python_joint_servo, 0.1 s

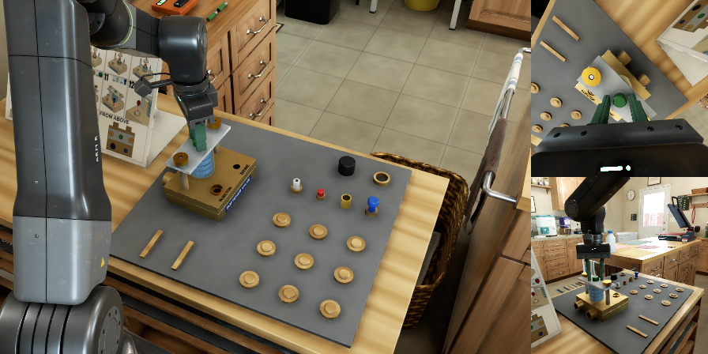R joints -22 40 86 0 54 62, 549 123 970, 0 0 -100, 65 76 0, 33. Torso joints 508. Base. Camera -120 -365 1677, 63 32 -71, 44 -90 -1
arm.servo_j([-0.376, 0.703, 1.505, -0.003, 0.935, 1.086])
arm.gripper.move(0.033)
torso.move(0.508)
base.move(0.000, 0.000, 0.000)

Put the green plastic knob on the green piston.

arm.servo_j([-0.376, 0.702, 1.503, -0.003, 0.939, 1.086])
arm.gripper.move(0.038)
